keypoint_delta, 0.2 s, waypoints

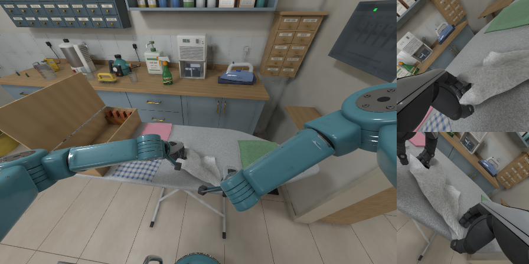R 103 497 226, -1 100 -5, 26 5 96, 41, tips 15 19 125, 21 75 126, 4 76 125. L -89 487 338, 0 100 0, -33 0 -94, 28, tips 15 -25 124, 21 -69 125, 4 -68 125. Base. Head 6 43. Camera 1394, 0 68 73, 100 0 0

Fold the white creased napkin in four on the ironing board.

R500500501499500495501500504t500500500i500500500m500499500 L500500500502500504499500496t500498500i500501500m500501500
